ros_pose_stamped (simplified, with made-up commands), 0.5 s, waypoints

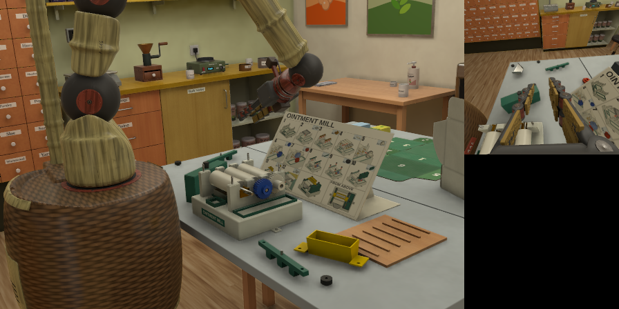R 489 90 957, -9 86 -51, 100 8 -3, 33. Base. Camera -219 -1152 1254, 44 85 -28, 88 -47 -6
pose: {position: {x: 0.4890, y: 0.0898, z: 0.9571}, orientation: {x: -0.593, y: -0.634, z: -0.327, w: 0.373}}
gripper: {position: 0.0327}
base: {forward: 0.0000, left: 0.0000, turn_left: 0.000}

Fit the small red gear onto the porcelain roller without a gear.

pose: {position: {x: 0.6129, y: 0.2375, z: 0.9367}, orientation: {x: -0.670, y: -0.694, z: -0.171, w: 0.202}}
base: {forward: 0.0001, left: 0.0000, turn_left: 0.000}
